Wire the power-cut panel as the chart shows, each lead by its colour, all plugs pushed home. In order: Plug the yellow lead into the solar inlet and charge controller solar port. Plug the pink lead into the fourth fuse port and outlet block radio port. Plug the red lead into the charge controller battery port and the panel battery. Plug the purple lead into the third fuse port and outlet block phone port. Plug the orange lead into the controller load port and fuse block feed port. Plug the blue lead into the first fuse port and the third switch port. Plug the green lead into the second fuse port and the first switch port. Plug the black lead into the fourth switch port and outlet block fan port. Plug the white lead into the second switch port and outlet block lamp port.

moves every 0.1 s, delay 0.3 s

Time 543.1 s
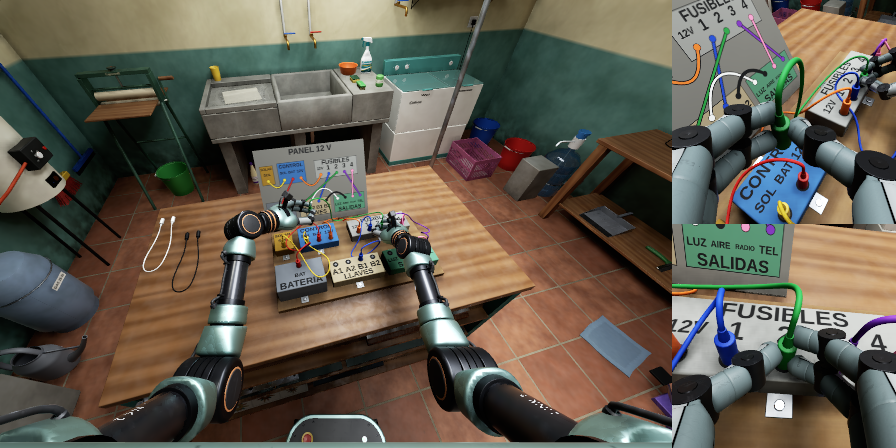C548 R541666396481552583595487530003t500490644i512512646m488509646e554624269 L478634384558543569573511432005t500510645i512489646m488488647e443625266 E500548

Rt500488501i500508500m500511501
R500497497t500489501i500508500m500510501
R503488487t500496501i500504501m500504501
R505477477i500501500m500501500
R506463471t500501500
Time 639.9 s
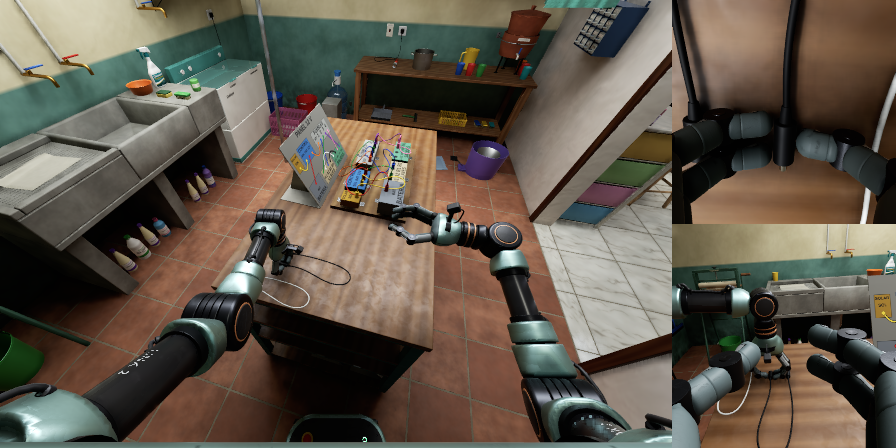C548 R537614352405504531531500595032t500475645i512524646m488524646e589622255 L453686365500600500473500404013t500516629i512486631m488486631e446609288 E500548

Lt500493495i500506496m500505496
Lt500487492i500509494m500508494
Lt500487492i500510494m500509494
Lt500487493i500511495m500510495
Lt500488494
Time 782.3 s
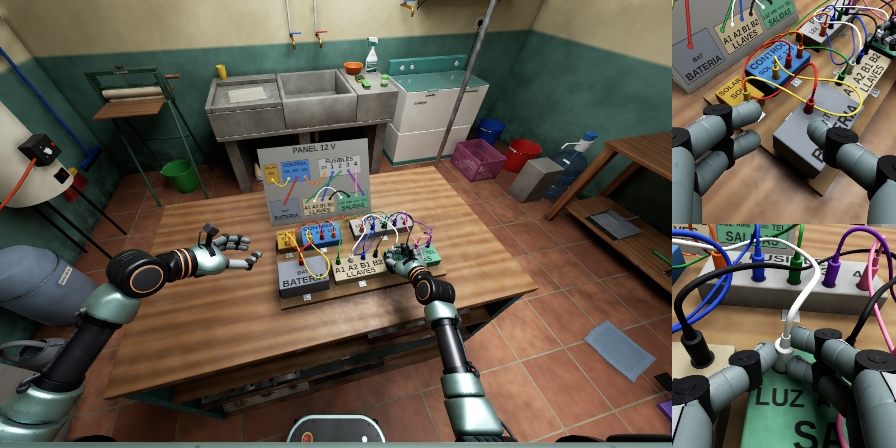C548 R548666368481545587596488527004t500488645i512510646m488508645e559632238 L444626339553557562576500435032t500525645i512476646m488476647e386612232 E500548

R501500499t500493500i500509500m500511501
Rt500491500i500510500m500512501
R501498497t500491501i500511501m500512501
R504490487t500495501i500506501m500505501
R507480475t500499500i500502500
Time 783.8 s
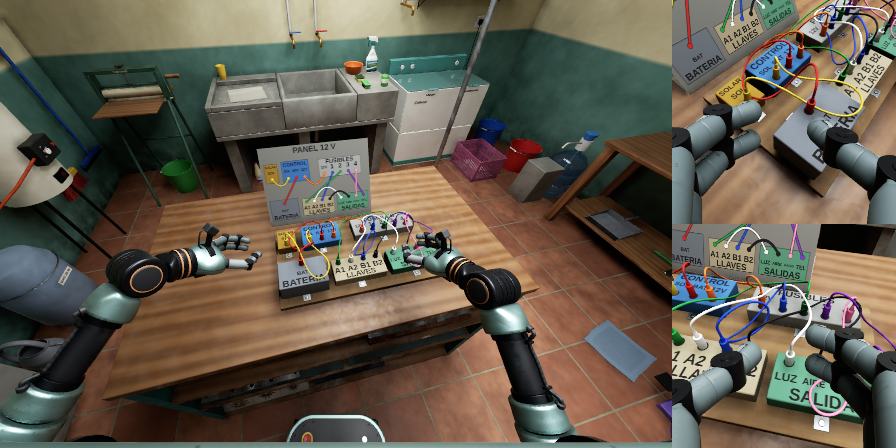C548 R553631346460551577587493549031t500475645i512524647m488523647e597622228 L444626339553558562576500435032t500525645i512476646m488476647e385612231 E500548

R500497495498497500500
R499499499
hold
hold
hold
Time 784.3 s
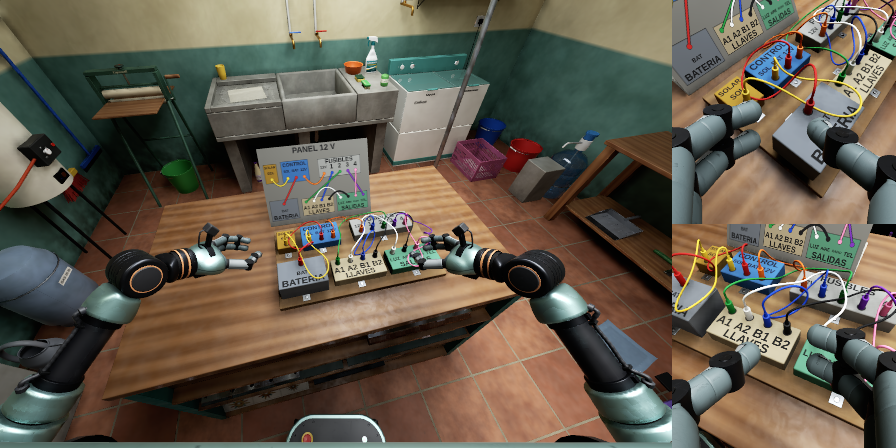C548 R553626339448558563577500564032t500475645i512524647m488523647e610613230 L444626339553558562576500435032t500525645i512476646m488476647e385612231 E500548

hold
hold
hold
hold
hold
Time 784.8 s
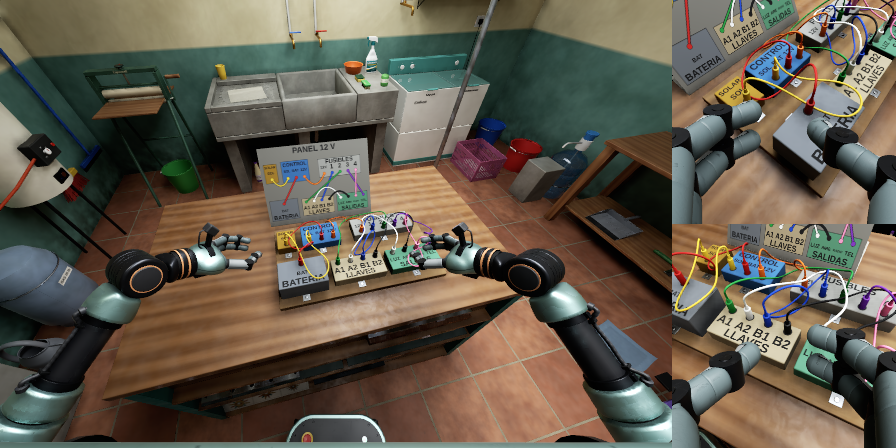C548 R553626339448558563577500564032t500475645i512524647m488523647e610613230 L444626339553558562576500435032t500525645i512476646m488476647e385612231 E500548

hold
hold
hold
hold
hold
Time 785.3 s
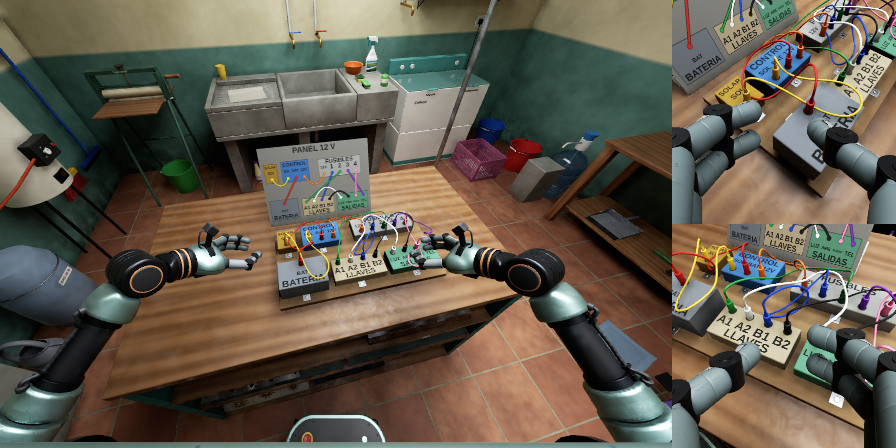C548 R553626339448558563577500564032t500475645i512524647m488523647e610613230 L444626339553558562576500435032t500525645i512476646m488476647e385612231 E500548

done
